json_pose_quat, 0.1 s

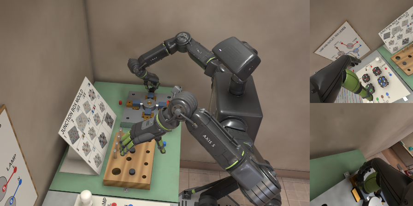R 409 -427 94, -2 -1 -100, -86 -51 2, 20, tips 14 30 124, 23 65 125, 7 66 125, -10 43 56, -22 42 51. L 353 389 471, 0 0 -100, -100 0 0, 96, tips 15 12 123, 21 -106 124, 4 -106 125, -13 -107 122, -28 -104 102. Base. Camera 278 1019 1173, 6 -77 -63, -99 -10 3
{"right": {"position": [0.409, -0.427, 0.094], "rotation": [0.011, 0.869, -0.495, -0.006], "gripper": 0.020, "thumb": [0.014, 0.030, 0.124], "index": [0.023, 0.065, 0.125], "middle": [0.007, 0.066, 0.125], "ring": [-0.010, 0.043, 0.056], "little": [-0.022, 0.042, 0.051]}, "left": {"position": [0.353, 0.389, 0.471], "rotation": [0.001, 0.707, -0.707, 0.000], "gripper": 0.096, "thumb": [0.015, 0.012, 0.123], "index": [0.021, -0.106, 0.124], "middle": [0.004, -0.106, 0.125], "ring": [-0.013, -0.107, 0.122], "little": [-0.028, -0.104, 0.102]}, "base": [0.000, 0.000, 0.000]}

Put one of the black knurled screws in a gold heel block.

{"right": {"position": [0.409, -0.428, 0.090], "rotation": [0.010, 0.869, -0.495, -0.006], "gripper": 0.005, "thumb": [0.014, 0.050, 0.118], "index": [0.022, 0.055, 0.122], "middle": [0.006, 0.054, 0.120], "ring": [-0.010, 0.043, 0.055]}, "left": {"position": [0.352, 0.389, 0.471]}}
